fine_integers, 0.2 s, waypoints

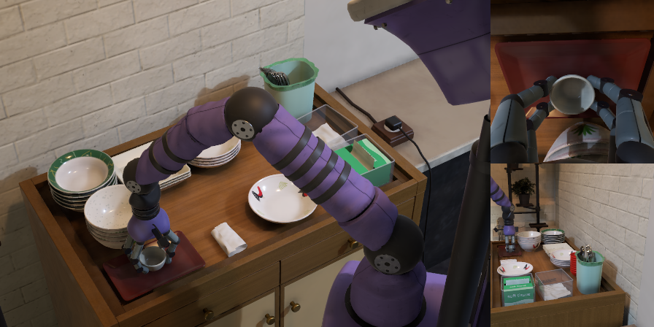R 585 -60 694, 0 0 -100, 71 70 0, 41, tips 19 -28 146, 18 28 146, -18 28 146, -18 -27 146. Camera 54 1100 2065, 19 -73 -66, -97 -24 -2
58527,-6046,69382,12071,28978,5,4053,1879,-2824,14642,1842,2829,14650,-1842,2767,14643,-1842,-2727,14636

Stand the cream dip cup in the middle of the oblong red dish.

58539,-5949,69372,12054,28982,4,4443,1879,-3016,14642,1842,3086,14650,-1842,3022,14643,-1842,-2984,14636
